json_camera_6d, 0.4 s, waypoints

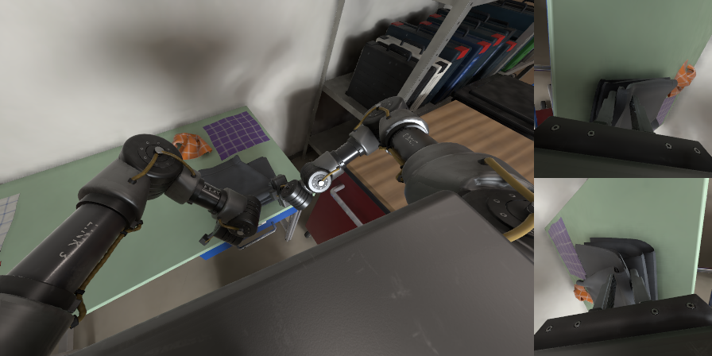R 24 41 772, -33 -5 94, 37 91 18, 26. L -167 131 710, -32 -4 95, -38 -91 -17, 26. Base. Head -22 56. Camera 1517, 0 -56 -83
{"right": {"position": [0.024, 0.041, 0.772], "rotation": [0.869, -0.409, 0.277, 0.372, 0.911, 0.178], "gripper": 0.026}, "left": {"position": [-0.167, 0.131, 0.710], "rotation": [-0.868, 0.412, -0.277, -0.378, -0.910, -0.171], "gripper": 0.026}, "base": [0.000, 0.000, 0.000], "head": [-0.383, 0.976]}

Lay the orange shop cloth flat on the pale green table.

{"right": {"position": [0.030, 0.040, 0.769], "rotation": [0.868, -0.411, 0.279, 0.379, 0.911, 0.164], "gripper": 0.026}, "left": {"position": [-0.168, 0.134, 0.705], "rotation": [-0.868, 0.412, -0.277, -0.380, -0.910, -0.165], "gripper": 0.026}, "base": [0.000, 0.000, -0.001], "head": [-0.383, 0.976]}
